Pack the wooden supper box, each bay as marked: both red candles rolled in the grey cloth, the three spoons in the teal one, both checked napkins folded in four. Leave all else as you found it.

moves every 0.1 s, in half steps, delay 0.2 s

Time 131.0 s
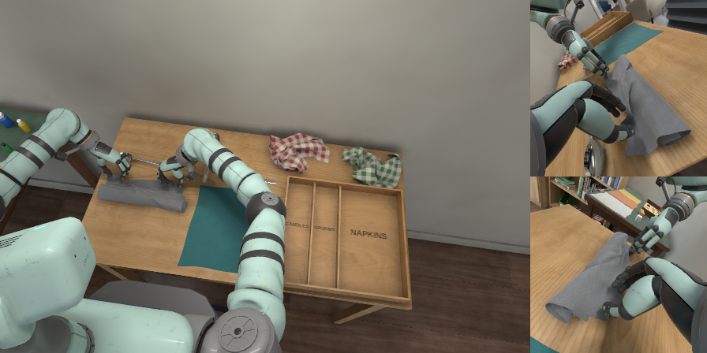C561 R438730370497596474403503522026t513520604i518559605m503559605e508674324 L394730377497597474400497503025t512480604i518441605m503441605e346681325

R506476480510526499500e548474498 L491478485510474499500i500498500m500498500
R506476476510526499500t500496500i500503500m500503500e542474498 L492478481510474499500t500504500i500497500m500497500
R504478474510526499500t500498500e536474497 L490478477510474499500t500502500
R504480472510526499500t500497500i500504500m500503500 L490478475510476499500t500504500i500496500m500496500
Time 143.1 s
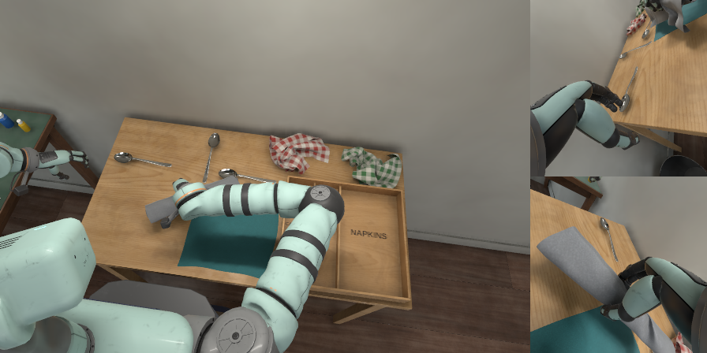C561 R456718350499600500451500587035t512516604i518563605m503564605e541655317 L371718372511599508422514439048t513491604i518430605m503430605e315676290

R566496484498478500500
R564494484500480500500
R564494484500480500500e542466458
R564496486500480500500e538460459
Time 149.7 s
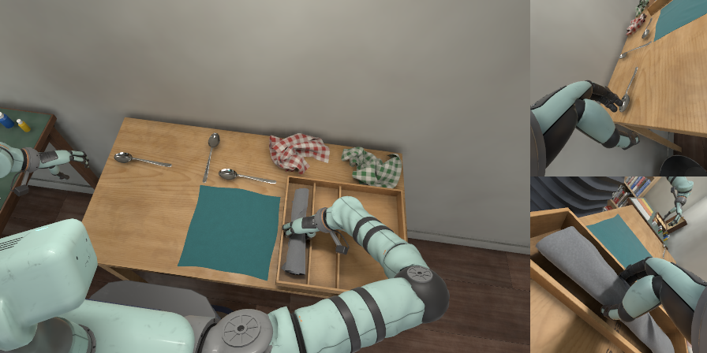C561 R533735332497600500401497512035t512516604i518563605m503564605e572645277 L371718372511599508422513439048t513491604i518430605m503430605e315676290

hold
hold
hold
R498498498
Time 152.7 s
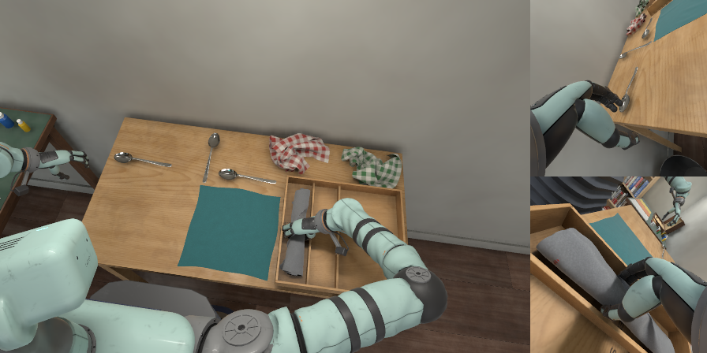C561 R533736332495600501401495512038t513515604i518567605m504564605e572647277 L371718372511599508422513439048t513491604i518430605m503430605e315676290

Rt500484499
Rt500483499m500514500
Rt500482500m500515500
Rt500481499
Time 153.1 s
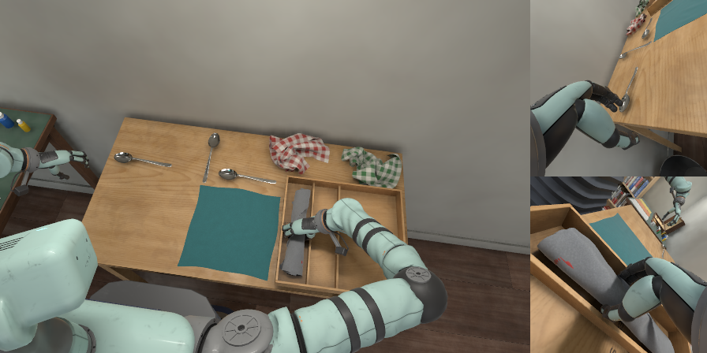C561 R533736332496600501401496512037t513516604i518567605m504564605e572647277 L371718372511599508422513439048t513491604i518430605m503430605e315676290

Rt500480499m500515499
Rt500479499m500516499
hold
hold
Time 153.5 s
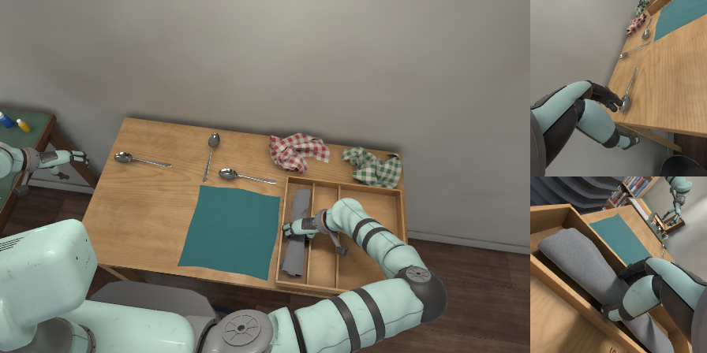C561 R533736332496600501401496512037t513516604i518567605m504564605e572647277 L371718372511599508422513439048t513491604i518430605m503430605e315676290

R500498498m500517499
R500494498t500478498m500518499
R500488498t500477497m500519499
R498482498500498498500t500475497i500501500m500519499
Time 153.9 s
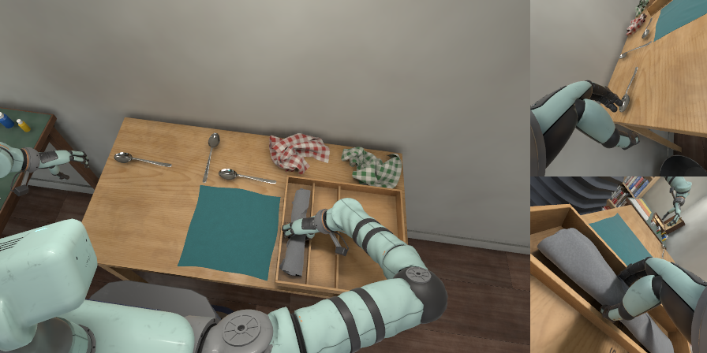C561 R533736332496600501401495512038t513515605i518567605m504565605e572647277 L371718372511599508422513439048t513491604i518430605m503430605e315676290

R498478498t499490500i500498500m500503501
R500474498t500501500i500494500m500497500
R498468502500508500500t500511499i500491499m500493499
R493462507500520500500t500514499m500492499
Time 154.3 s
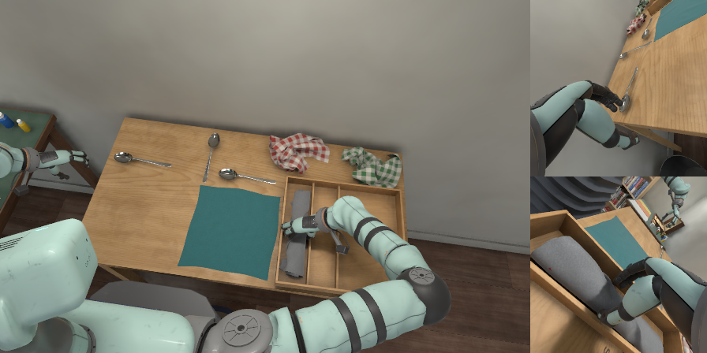C561 R533732332496600501401496512048t513507605i518566605m504569605e572644276 L371718372511599508422513439048t513491604i518430605m503430605e315676290

R491454511500524500500t500498500i500506500m500503500
R489448515500524500500
R491454515500524500500
R491464511500522500500
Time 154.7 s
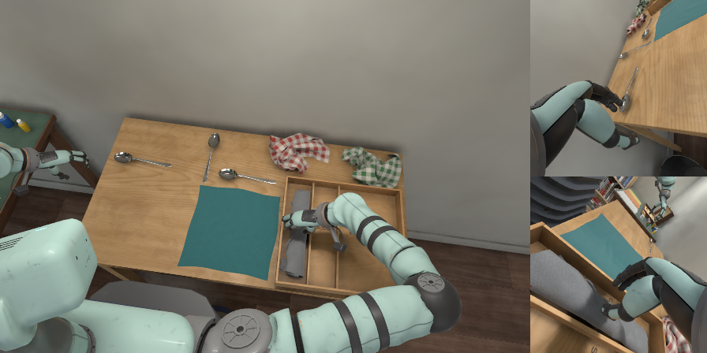C561 R531722334497600501404496528040t513513604i518566605m504567605e573638272 L371718372511599508422513439048t513491604i518430605m503430605e315676290

R495478506500512500500
hold
R500498498
hold
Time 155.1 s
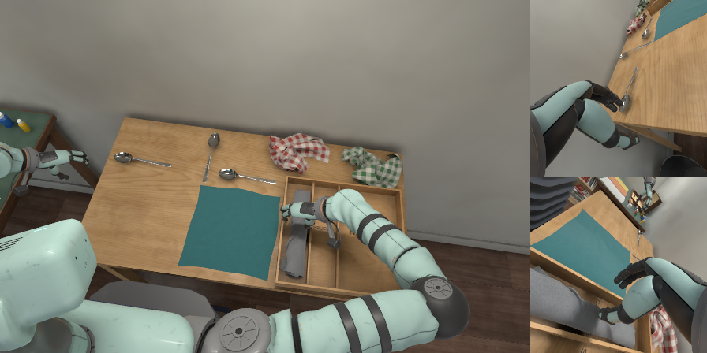C561 R530718336497600501408497538046t513510604i518568605m504569605e573636271 L371718372511599508422513439048t513491604i518430605m503430605e315676290

B500499500
B500491500
B501476500
R508500497500500502500 B502462499
R516504497 B502454499
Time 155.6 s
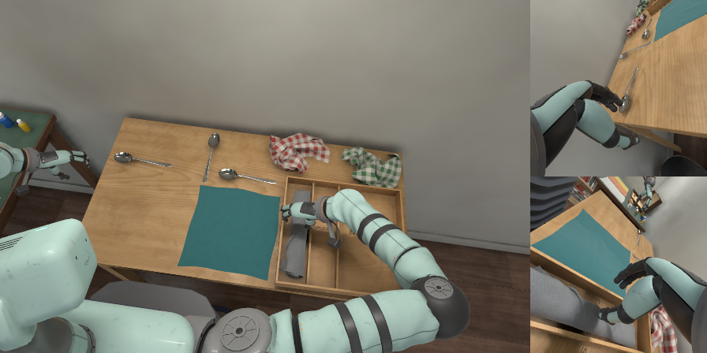C561 R532717336498600501407497538046t513510604i518568605m504569605e578636271 L372718372511599508422514439048t513491604i518430605m503430605e320676290

B502453499
B502460499
B501474499
hold
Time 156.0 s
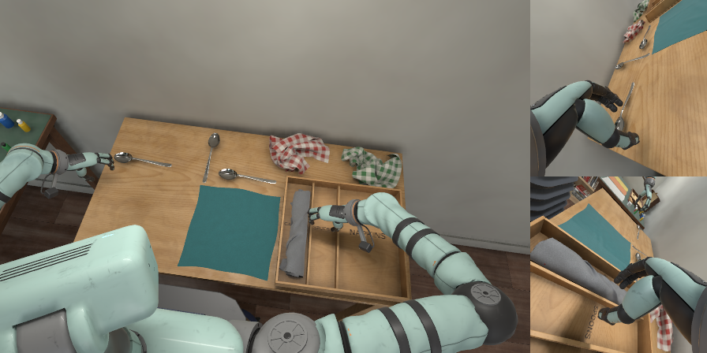C561 R555719334496600501408496538046t513510604i518568605m504569605e597636269 L396717370510599508421513440048t513491604i518430605m503430605e340676289

hold
hold
hold
hold
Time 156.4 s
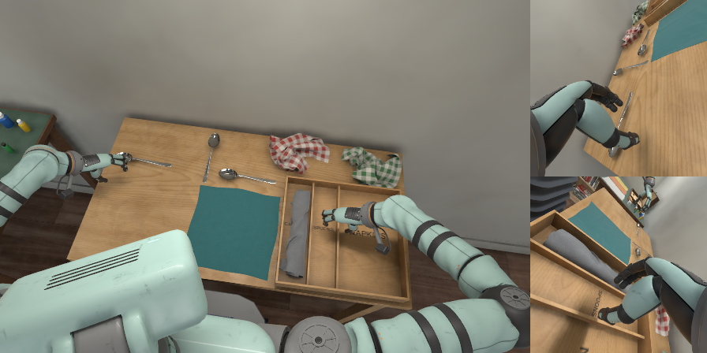C561 R557718334496600501408496538046t513510604i518568605m504569605e600636268 L398718370511599508421514440048t513491604i518430605m503430605e342676288

hold
hold
hold
hold
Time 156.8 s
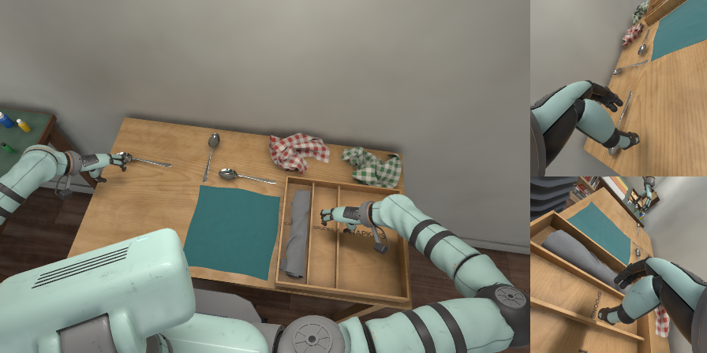C561 R558718334496600501408496538046t513510604i518568605m504569605e600636268 L399717370510599508421513440048t513491604i518430605m503430605e342676289

hold
R487498507500512500500t500501500i500499500m500499500 L502498502500494500500i500501500m500501500
R476498516500524500500t500502500m500498500 L505498507500486500500t500498500m501500500
R468498521500528500500t500505500i500497500m500499500 L505498509498484502500t500499500m500502500
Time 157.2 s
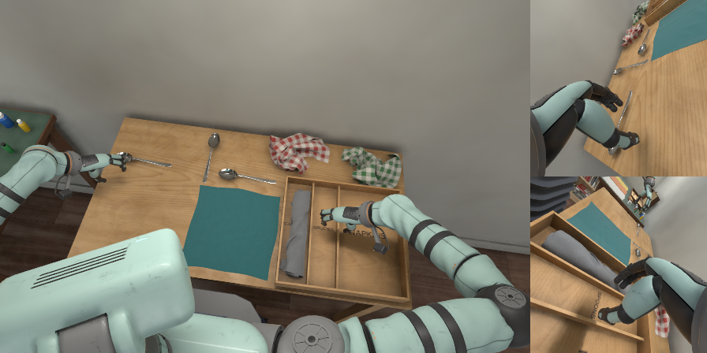C561 R557718334497600501408496540046t513510604i518568605m504569605e599636269 L398718370511599508422513439048t513491604i518430605m503430605e342676289

R460496522502528500500t500502500i500498500m500498500 L503498508498484502500t500498500i500502500m500502500
R453496526502528500500t500503500i500498500m500499500 L503500510498484502500t500495500i500503500
R451496530502528500500t500507499i500495500m500497500 L503500510498484502500t500498500m500502500
R449496534502528500500t500501500i500499500m500500501 L505498512500484502500t500495500i500503500
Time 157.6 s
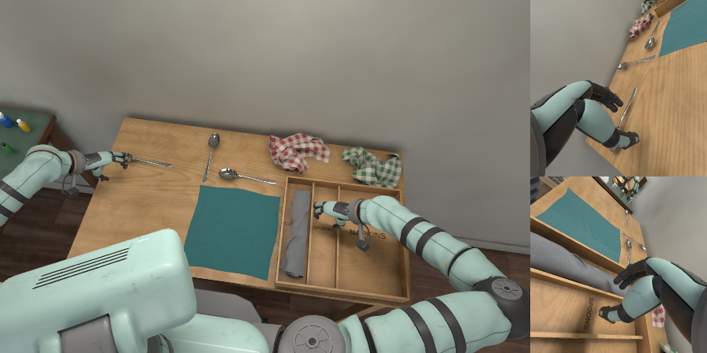C561 R549718339497600502419496558041t513513604i518566605m504567605e598635274 L399718373509599508430512430046t513490604i518431605m503431605e343676291

R447496531500528500500m500499500 L507498513500484500500t500499500i500501500
R445496533500528500500m500499500 L507500513498484500500t500497500i500502500m500501500
R440496537502528500500t500499500i500499500m500498500 L505500514498486502500t500493500i500505500m500503500
R442496539502530500500i500499500 L507498515500486502500t500499500i500501500m500501500
